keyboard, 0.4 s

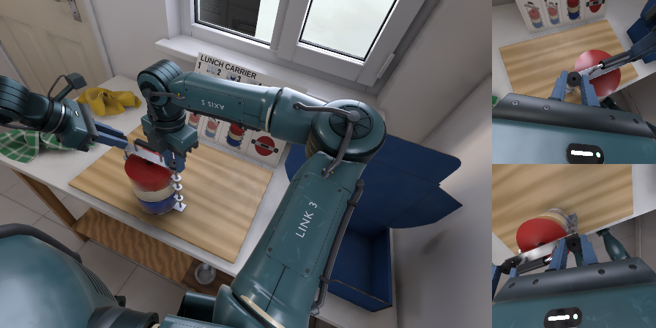R -110 428 362, 1 100 0, 85 0 -53, 25. L -254 421 418, 57 71 40, 56 1 -83, 25. Base. Camera 1387, 11 74 66, 99 -14 0

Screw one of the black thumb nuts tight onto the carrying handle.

R> e9 x10 L> x8
